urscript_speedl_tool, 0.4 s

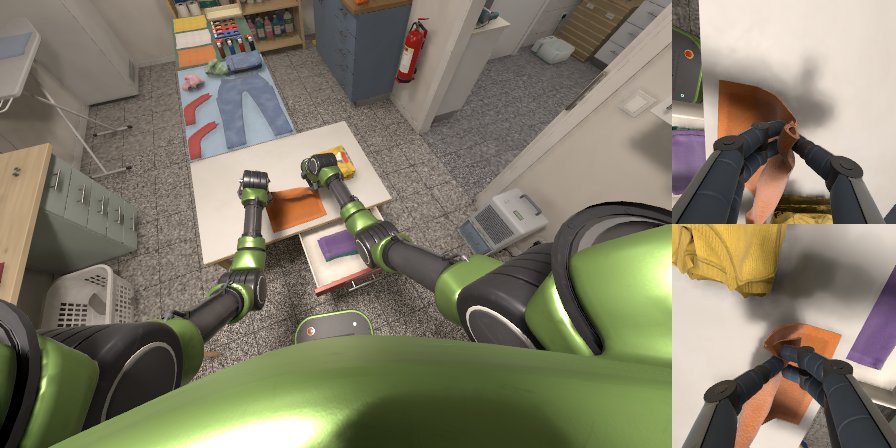R -103 803 593, -6 99 8, 68 10 -72, 0, tips 0 -9 144, 12 4 146, -12 4 145. L -292 805 534, 0 99 10, -46 -9 88, 0, tips 0 10 145, 12 -7 147, -12 -7 147. Base. Head -9 63. Camera 1743, 0 89 45, 100 0 0

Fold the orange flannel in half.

speedl(in_tool([0.013, -0.032, 0.053, 0.00, 0.00, 0.00]), a=5) # right
rq_move(255) # right
set_thumb([0.000, 0.000, 0.000]) # right
set_index([0.000, 0.000, 0.000]) # right
set_middle([0.000, 0.000, 0.000]) # right
speedl(in_tool([-0.001, 0.031, 0.050, 0.01, 0.00, 0.00]), a=5) # left
rq_move(255) # left
set_thumb([0.000, 0.000, 0.000]) # left
set_index([0.000, 0.000, 0.000]) # left
set_middle([0.000, 0.000, 0.000]) # left
set_base([0.000, 0.000, 0.000])
set_head([0.00, 0.00])
